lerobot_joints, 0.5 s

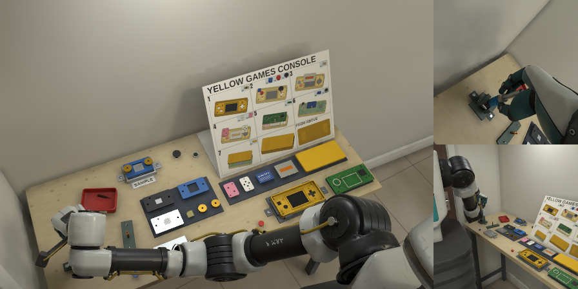R joints 35 15 77 -16 -88 49, 563 -428 936, -1 0 -100, 53 -85 -1, 15, tips 14 31 124, 24 61 126, 5 61 125, -10 42 56, -22 41 51. Torso joints 381. Base. Camera 361 111 1993, -16 -57 -80, -97 22 4
{"j1.pos": 34.7, "j2.pos": 15.0, "j3.pos": 77.2, "j4.pos": -15.9, "j5.pos": -88.1, "j6.pos": 49.3, "grip.pos": 15, "thumb_x.pos": 13.7, "thumb_y.pos": 31.0, "thumb_z.pos": 123.7, "index_x.pos": 24.0, "index_y.pos": 60.8, "index_z.pos": 125.5, "middle_x.pos": 5.3, "middle_y.pos": 60.7, "middle_z.pos": 125.4, "ring_x.pos": -10.2, "ring_y.pos": 41.9, "ring_z.pos": 56.1, "little_x.pos": -22.1, "little_y.pos": 41.5, "little_z.pos": 50.7, "t1.pos": 380.6, "forward.pos": 0.0, "left.pos": 0.0, "turn_left.pos": 0.0}

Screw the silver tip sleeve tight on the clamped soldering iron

{"j1.pos": 29.1, "j2.pos": 31.6, "j3.pos": 85.2, "j4.pos": 33.4, "j5.pos": -77.3, "j6.pos": -4.7, "grip.pos": 27, "thumb_x.pos": 14.6, "thumb_y.pos": 26.8, "thumb_z.pos": 124.7, "index_x.pos": 24.1, "index_y.pos": 67.8, "index_z.pos": 125.1, "middle_x.pos": 5.8, "middle_y.pos": 68.3, "middle_z.pos": 124.9, "ring_x.pos": -10.2, "ring_y.pos": 40.1, "ring_z.pos": 64.0, "little_x.pos": -21.3, "little_y.pos": 39.4, "little_z.pos": 56.0, "t1.pos": 380.6, "forward.pos": 0.0, "left.pos": 0.0, "turn_left.pos": 0.0}
